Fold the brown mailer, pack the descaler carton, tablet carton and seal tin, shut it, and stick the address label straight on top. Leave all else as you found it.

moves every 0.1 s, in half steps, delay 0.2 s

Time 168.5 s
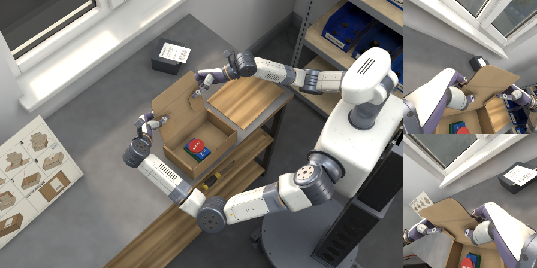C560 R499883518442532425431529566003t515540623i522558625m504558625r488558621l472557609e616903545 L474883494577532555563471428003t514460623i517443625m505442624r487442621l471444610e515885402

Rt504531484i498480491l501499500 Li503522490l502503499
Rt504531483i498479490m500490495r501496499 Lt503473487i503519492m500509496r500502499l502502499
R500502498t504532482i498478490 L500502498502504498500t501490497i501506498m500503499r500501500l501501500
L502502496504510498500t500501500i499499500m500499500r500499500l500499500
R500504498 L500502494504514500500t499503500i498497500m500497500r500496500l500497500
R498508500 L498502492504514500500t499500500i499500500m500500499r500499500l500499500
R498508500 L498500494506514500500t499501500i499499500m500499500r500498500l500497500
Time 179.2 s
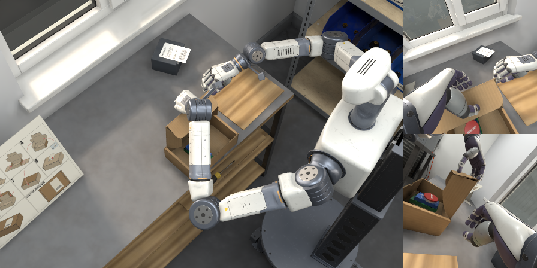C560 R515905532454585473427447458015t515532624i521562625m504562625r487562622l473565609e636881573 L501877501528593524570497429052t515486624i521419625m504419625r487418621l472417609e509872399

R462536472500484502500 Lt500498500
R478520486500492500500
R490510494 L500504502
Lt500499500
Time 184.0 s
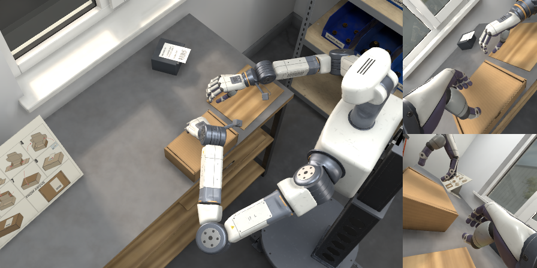C560 R521911531441580487422440483024t515527624i521567625m504566625r487567622l473569609e645896564 L507897481503600503541502409054t515491624i521422625m504422625r487417622l473415609e514871377

R481480590488510524500 L454480489510534502500t500490500i500505500m500510500r500512500l500511500
R467474606486506530500 L454480491510536502500t500490500i500506500m500505500r500510500l500510500
R467476606484506530500 L454480489510536502500t500489500m500503500l500505500
R467474604484506530500 L454480487510536502500t501496499i500504499m500502499r500503500l500503500
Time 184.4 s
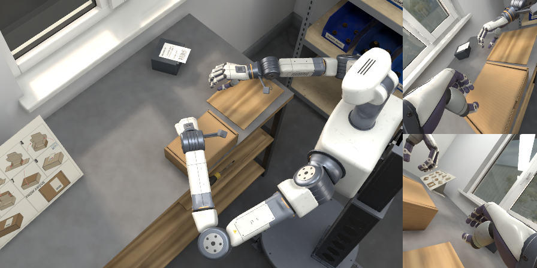C560 R521907546430571490429430497024t515527624i521567625m504566625r487567622l473569609e653900561 L497893478504599510517509402029t515479625i521434626m504436625r487433622l472430609e515868373

R467476602484504530500 L456482487510536502500t502485495i500510497m500506498
R467486598486504526500e454448529 L456482489510534502500t500496499i500503500m500501500e488498522
R463502586488504522500e446480505 L454480491510534502500t501488497i500505499m500502500l500501500e486496530
R457534559492502516500 L454480489510536502500t501483494i500508497m500504499
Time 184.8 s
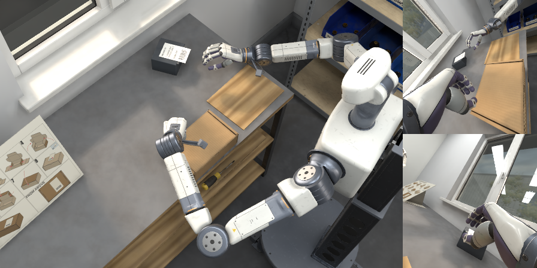C560 R513901569416552486446416509024t515527624i521567625m504566625r487567622l473569609e648884573 L488888476506599516490516402009t516466622i521443624m504441624r487437622l472435609e514867374

R455552539496502510500 L456482489510536502500t499504502i500495501m500498501
R470542520 L458484489508532502500
R490516506 L464484492506528502500
L478488494504520502500
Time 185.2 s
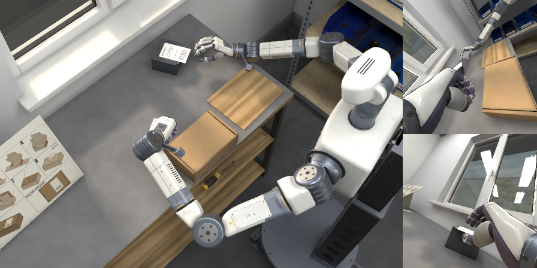C560 R505908580411543484455412514024t515527624i521567625m504566625r487567622l473569609e634882572 L478884474510597521465523409004t516460622i521442624m504441625r487437622l472436609e511867382

L488492498504512500500
R500500500 L494498498
hold
hold
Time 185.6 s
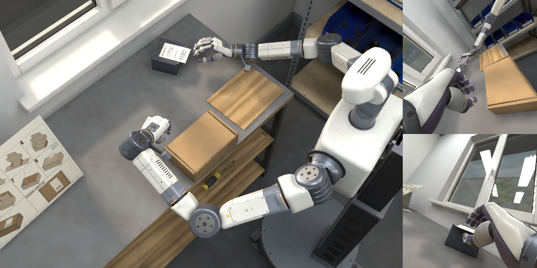C560 R505908581411543485455412514024t515527624i521567625m504566625r487567622l473569609e632883571 L474882473513596523454527415015t515468624i521438625m504438626r487437622l472436609e508866389

hold
hold
Re494486506
Re490474512
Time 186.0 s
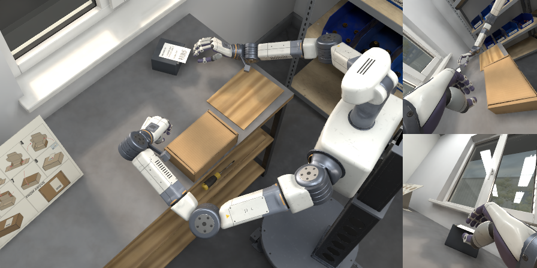C560 R504909581411543485455412514024t515527624i521567625m504566625r487567622l473569609e632883571 L474882473513596523454526415015t515468624i521438625m504438626r487437622l472436609e508866389

Re488470514
Re486470514
Re486468512
Re482468512
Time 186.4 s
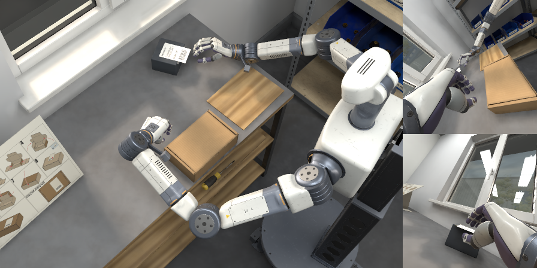C560 R504909581411543485455412514024t515527624i521567625m504566625r487567622l473569609e631879573 L474882473513596523454526415015t515468624i521438625m504438626r487437622l472436609e508866389

Re482468510
hold
hold
R500502500
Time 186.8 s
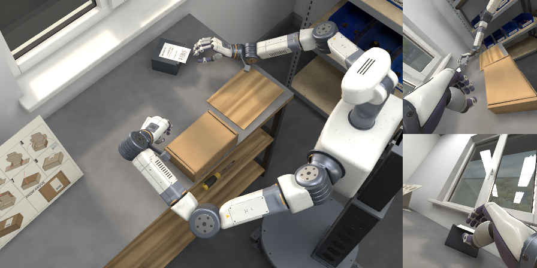C560 R504909581411543485455412514024t515527624i521567625m504566625r487567622l473569609e627872575 L474882473513596523454526415015t515468624i521438625m504438626r487437622l472436609e508866389

hold
hold
R484502506
R468504512
R460506513
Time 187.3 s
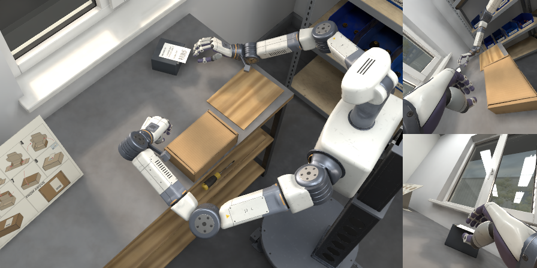C560 R504909581411543485455412514024t515527624i521567625m504566625r487567622l473569609e627871575 L474882473513596523454526415015t515468624i521438625m504438626r487437622l472436609e508866389

R462508513
R464506514
R466506514
R478504508
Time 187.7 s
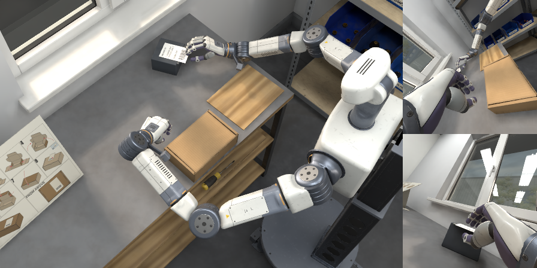C560 R496910584411543484455412514024t515527624i521567625m504566625r487567622l473569609e618872571 L474882473513597523454526415015t515468624i521438625m504438626r487437622l472436609e508866389

R492502502
hold
Rt500505500i500496500m500495500r500494500l500495500
hold
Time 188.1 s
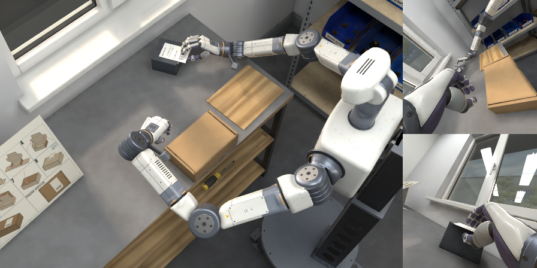C560 R492911585411543485455412514024t515527624i521567625m504566625r487567622l473569609e611874567 L474882473513596523454526415015t515468624i521438625m504438626r487437622l472436609e508866389

Rt500505500i500496500m500495500r500494500l500495500
Rt500504500i500496500m500495500r500494500l500496500
Rt500504500i500496500m500495500r500494500l500496500
Rt500504500i500496500m500495500r500494500l500496500
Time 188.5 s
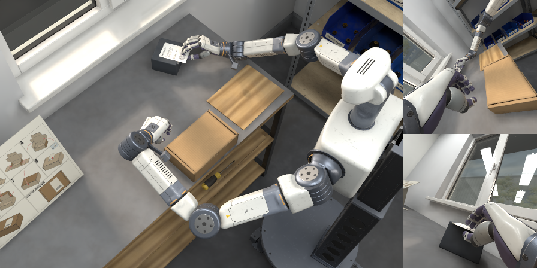C560 R492911585411543485455412514014t515532624i521563625m504561625r487561622l473563609e611874567 L474882473513596523454526415015t515468624i521438625m504438626r487437622l472436609e508866389

R500500500t500504500i500496500m500495500r501499499l500496500
Rt500505500i500496500m500494500l500496500
Rt500501500i500495500m500499499l500496500
Ri500495500l500496500
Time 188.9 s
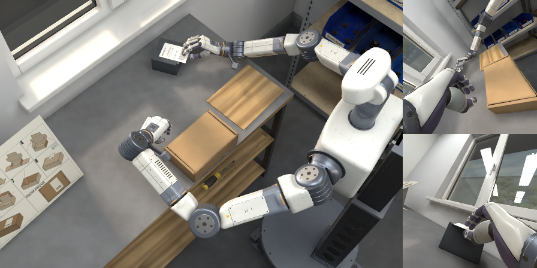C560 R492910585411543485455412514006t515536625i521557625m504556626r487558622l473558609e611873567 L474882473513596523454526415015t515468624i521438625m504438626r487437622l472436609e508866389

Rt500499499i500495500
Rt500505499i500500499m500496499l500496500
Rt501510497i500499498m500495498
Rt501514496i500497498m500494498r500499500
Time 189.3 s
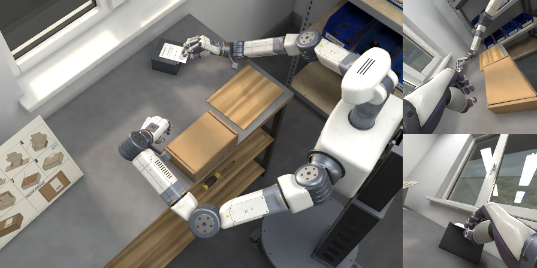C560 R492911585411543485455412514003t515536624i521552626m504557626r488558621l473553609e611874567 L474882473513596523454526415015t515468624i521438625m504438626r487437622l472436609e508866389

Rm500493497
Rt501509497i499495498
Rr500498499
hold
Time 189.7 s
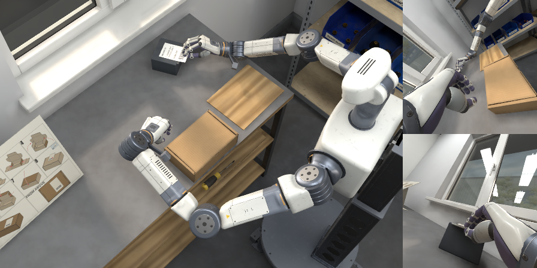C560 R492910585411543485455412514000t515541624i521553625m503557626r488558622l473551609e611873567 L474882473513596523454526415015t515468624i521438625m504438626r487437622l472436609e508866389

Rm501493497
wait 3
R500502500
R502496500
R506486498
R512472496e526478524
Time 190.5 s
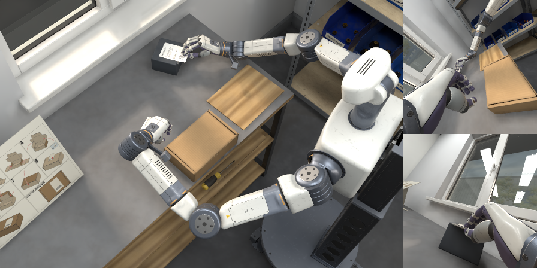C560 R492910585411543485455412514000t515541624i520553624m504556626r488557621l473551609e611873567 L474882473513596523454526415015t515468624i521438625m504438626r487437622l472436609e508866389

R518462496e532472530 L502498500
R520452496t500504499i500497499m500498499r500501501e538470530
R518448492e540470531
R520436488
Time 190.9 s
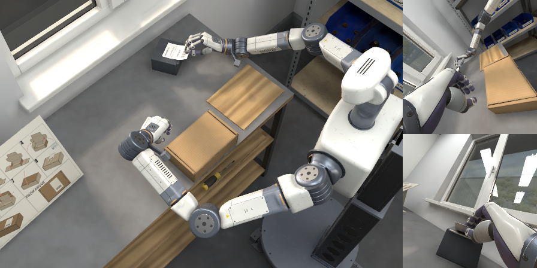C560 R495904585411543485455412514000t515542623i520553624m504553625r488556621l473551609e616870571 L474882473513596523454526415015t515468624i521438625m504438626r487437622l472436609e508866389

R522430482498502500500r500499500
R522436464498504502500
R521454440500506502500
R517476414500510500500e538532501
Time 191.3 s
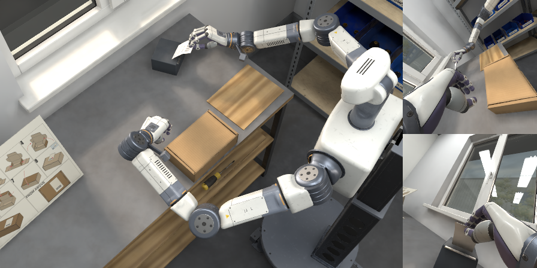C560 R499890582411543486455412515000t515541624i521553625m504553625r488557622l473551609e626864578 L474882473513596523454526415015t515468624i521438625m504438626r487437622l472436609e508866389

R513490396500512500500e522544490
R511498388502514500500t500506498i500495498r500499500e504538486
R511502388502514500500e488528486
R511504388500514500500e474520486
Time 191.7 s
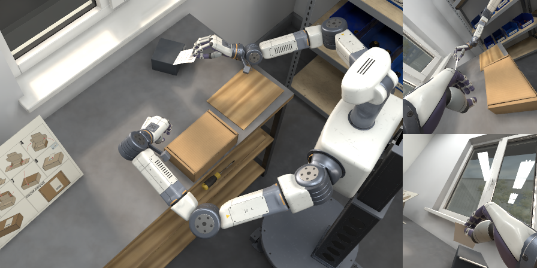C560 R503886563410542493457412519000t515541624i521553625m504553625r488556622l473551609e635869578 L474882473513596523454526415015t515468624i521438625m504438626r487437622l472436609e508866389

R511504390500514500500t500508497i500495498r500499500
R511504392502514500500
R511502388502514500500
R511502388500514500500m500497499r500499499
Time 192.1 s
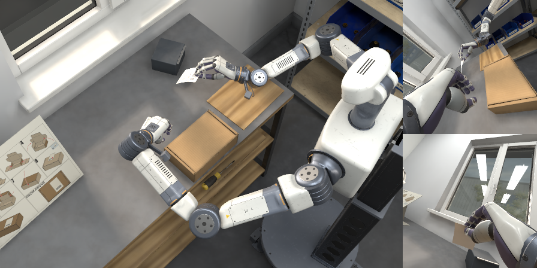C560 R505886539409542502459412523000t515542624i521553624m504554625r488555622l473551609e630875575 L474882473513596523454526415015t515468624i521438625m504438626r487437622l472436609e508866389

R511502388500514500500e439540447
R511502390500516500500e437540437
R511500390500514500500e437542427
R511500388500514500500e437544417
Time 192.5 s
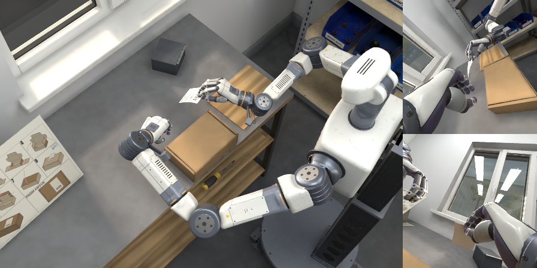C560 R507886516410542512462412527000t515542623i521553624m504554625r488554621l473551609e619883566 L474882473513597523454526415015t515468624i521438625m504438626r487437622l472436609e508866390

R511500392500514500500e441542409
R509502396500514500500e447536407
R509502410500512500500
R507500438500508500500
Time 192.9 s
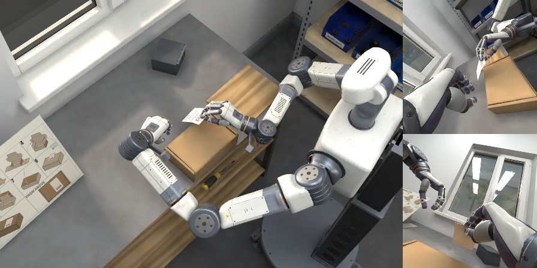C560 R510886493412543522465412531000t515542623i521553624m503554625r488554621l473551609e605892549 L474882473513597523454526415015t515468624i521438625m504438626r487437622l472436609e508866389

R504500466
R500500488
R500500496500500500500
hold
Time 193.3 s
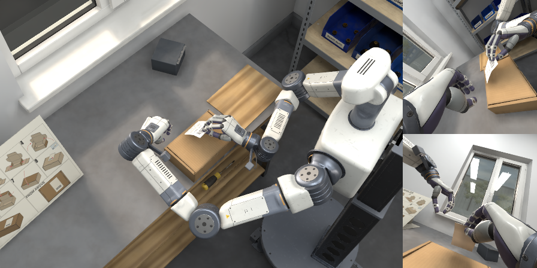C560 R511887481413543526467412533000t515542623i521553624m503554625r488554621l473551609e599896535 L474882473513596523454526415015t515468624i521438625m504438626r487437622l472436609e508866389

R500500500
R500504500
R502518500498502502500
R504532500496504504500
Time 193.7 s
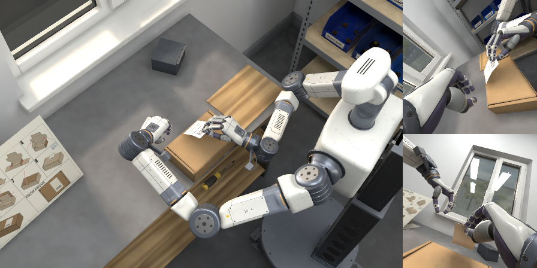C560 R511887481413543526467412533000t515542623i521553624m503554625r488554621l473551609e599897534 L474882473513596523454526415015t515468624i521438625m504438626r487437622l472436609e508866389

R504538498496506504500
R506536496e504512488
R508534492
R508530492500502500500
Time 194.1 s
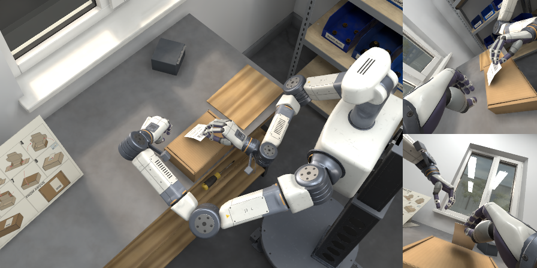C560 R511893481413541528470412536000t515542623i521553624m503554625r488554621l473551609e600899532 L474882473513596523454526415015t515468624i521438625m504438626r487437622l472436609e508866389

R508528492498502500500
R510526490 L504504504498500502500
R510522492498500498500 L530522520492504504500
R508520492498500496500 L557544539484506504500
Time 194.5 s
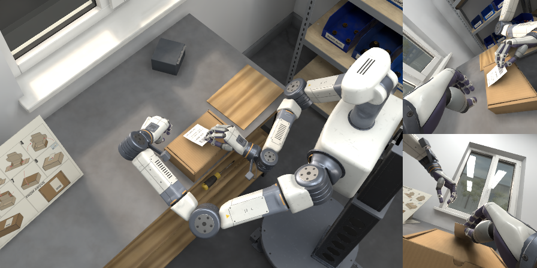C560 R513900479413541528470412537000t515542623i521553624m503554625r488554621l473551609e602902530 L474882473512597523454526415015t515468624i521438625m504438626r487437622l472436609e508866389

R508520494498500496500t501507498i499494498r500501501 L571554551480506506500
R506518494498500498500 L571554551480506506500
R504510496 L569556547482506506500e502514520
L563556543484506506500
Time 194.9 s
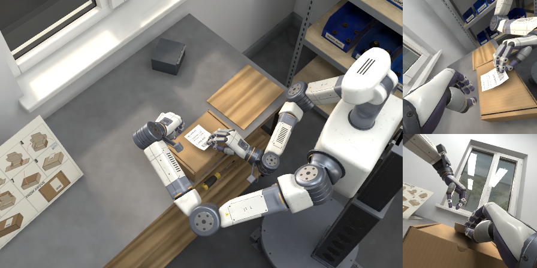C560 R515904477414543528468413538000t515541624i521553625m503553625r488554621l473551609e603904528 L485891481509599511450514415015t515468624i521438625m504438626r487437622l472436609e509869391

L550552535488504504500
L538548525494502502500
L524542514
R500500498 L512536506500502500500
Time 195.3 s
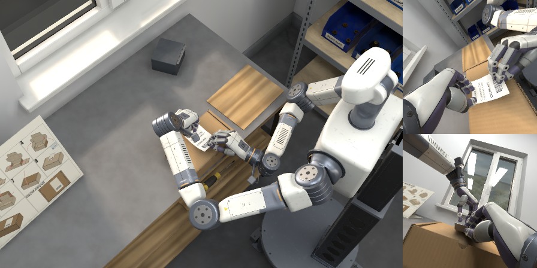C560 R515905477414543528468413538000t515541624i521552625m503553625r488555622l473551609e604905528 L498903489506600500446503416015t515468624i521438625m504438626r487437622l472436609e509872397

L504526502
L500520500500500500500
L500524500m500499500
Rt501507498i500496498r500499500 L500524498
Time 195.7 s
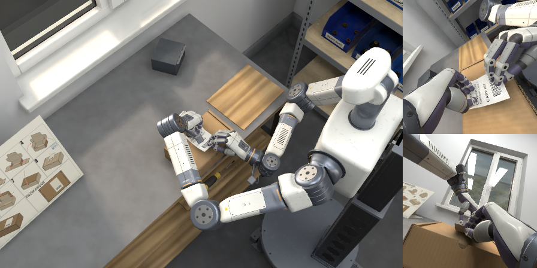C560 R516905477414543528468413538000t515541624i521552625m503554625r488555622l473551609e604905528 L500908490505600500446503416015t515468624i521438625m504439625r487437622l472436609e510875398

Rt500502499i500498499m500499499
R500498500t500499500i500501500m500501500r500501500l500501500
R500494500t500497500i500503500m500503500r500504500l500504500 L500524500m500499501
R500494500t500499500i500501500m500501500r500502500l500501500 Lt500500501
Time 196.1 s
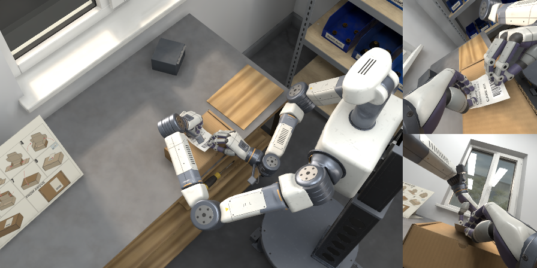C560 R516905477414543528468413538000t514540624i521552624m503554625r488554622l473551609e604905528 L500908490504600500446502416015t515468624i521438625m504438625r487437622l472436609e510875398

R502494498t501499500i500503500m500503500r500503500l500503500
R504494496t501496500i500506501m500506500r500506500l500506500
R506494492498498500500t501491499i500509501m500509500r500508500l500511500e496496500 Lm500498502
R510494488t502491499i500508501l500508500
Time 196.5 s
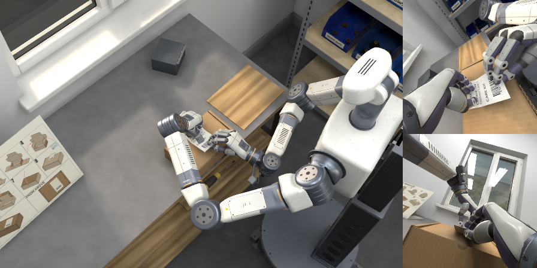C560 R516904477414543528468413538005t514536625i521555624m503557625r488558622l473554609e604905528 L500908490504600500446502416015t515468624i521438625m504439625r487437622l472436609e510875398

R514494484t502493498l500508500
R518494480t503496499
R520496478t504499499i500501500m501500500r500501500 Lt496501500
R522498476 Lm499496502
